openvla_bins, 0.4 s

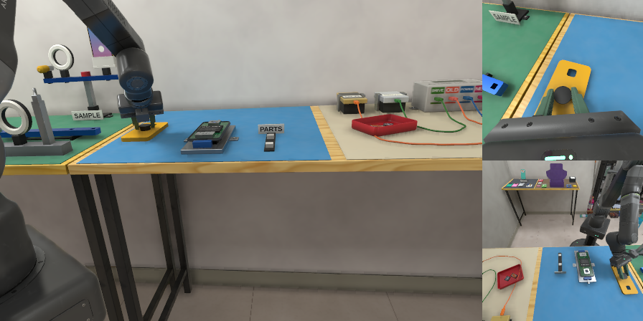R -283 -107 939, -17 44 88, 96 -15 25, 33. Camera 1100, -6 -94 -35

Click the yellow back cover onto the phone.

128 118 124 128 128 128 0
